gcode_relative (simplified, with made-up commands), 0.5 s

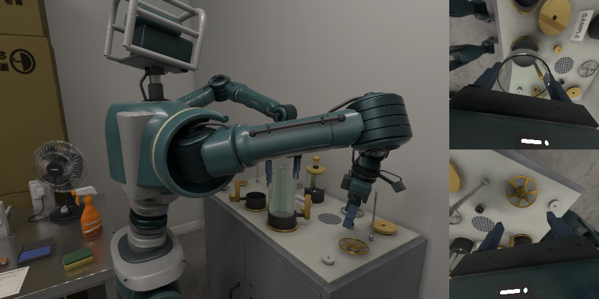R 489 -250 117, -12 18 -98, -83 -56 0, 89. L 417 -48 188, 0 0 -100, 98 -20 0, 90. Base. Camera -146 -695 487, 46 86 -23, 88 -48 -2

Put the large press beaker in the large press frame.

T2 G91 G1 X-0.2 Y0.7 Z-27.7 A0.0 B0.0 C0.0 S79.6
